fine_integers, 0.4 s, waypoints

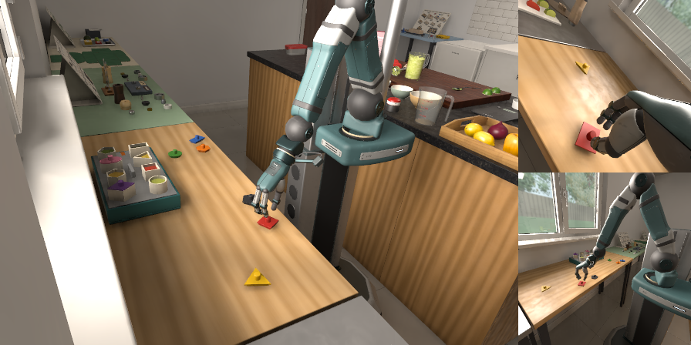R 213 -418 51, 0 0 -100, 31 -95 0, 24, tips 15 27 124, 24 66 125, 6 66 125. Base. Camera 966 -846 643, -78 40 -48, 43 90 5
21308,-41754,5086,30998,4947,18,2387,1498,2738,12420,2407,6608,12538,607,6641,12491,0,0,0

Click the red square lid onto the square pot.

21423,-41713,3778,31001,4978,66,1775,1499,3238,12420,2407,6108,12538,607,6241,12491,3,0,-1
